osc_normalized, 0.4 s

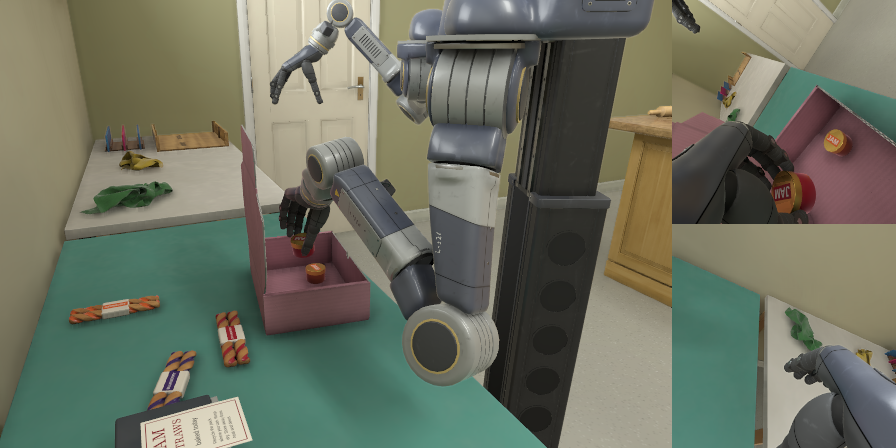R 383 -471 356, 0 0 -100, 100 0 0, 96, tips 15 -12 123, 21 106 124, 4 106 125, -13 107 122, -28 104 102. L 322 -23 144, 29 -12 -95, -17 97 -18, 38, tips 15 -15 124, 21 -68 126, 4 -69 126, -12 -62 121, -28 -64 109. Base. Camera 226 802 485, 4 -94 -35, -100 -4 0

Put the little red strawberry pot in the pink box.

[-0.002, 0.001, 0.001, 0.000, 0.000, 0.000, -1.00, 0.000, 0.000, 0.000, 0.000, 0.000, 0.000, 0.000, 0.000, 0.000, 0.000, 0.000, 0.000, 0.000, 0.000, 0.000, 0.104, -0.216, -0.072, 0.096, 0.031, 0.105, 0.52, 0.000, 0.000, 0.000, 0.000, 0.000, 0.000, 0.000, 0.000, 0.000, 0.000, 0.000, 0.000, 0.000, 0.000, 0.000, 0.000, 0.000, 0.000]
